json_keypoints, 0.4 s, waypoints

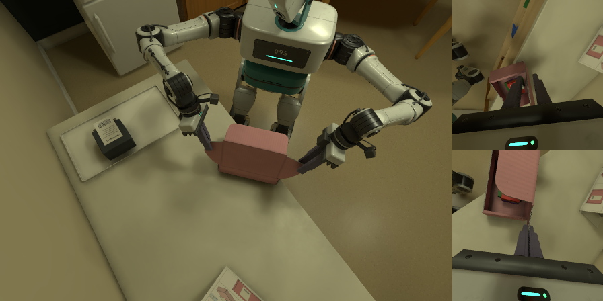R 542 -161 952, 23 36 -90, 97 2 26, 2. L 531 165 970, 24 -35 -91, 97 -1 26, 28. Base. Camera 885 -13 1808, -37 -9 -92, -27 96 1
{"right": {"points": [513.4, -203.8, 1060.2, 530.9, -160.8, 949.0, 552.2, -160.3, 954.7]}, "left": {"points": [502.0, 206.5, 1078.5, 553.9, 164.5, 975.9, 507.5, 164.8, 963.6]}, "base": [0.0, 0.0, 0.000]}

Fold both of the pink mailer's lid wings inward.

{"right": {"points": [513.0, -203.3, 1059.8, 532.2, -160.6, 948.8, 551.5, -160.1, 954.1]}, "left": {"points": [506.1, 199.9, 1061.3, 544.5, 158.0, 955.2, 525.2, 158.2, 950.0]}}
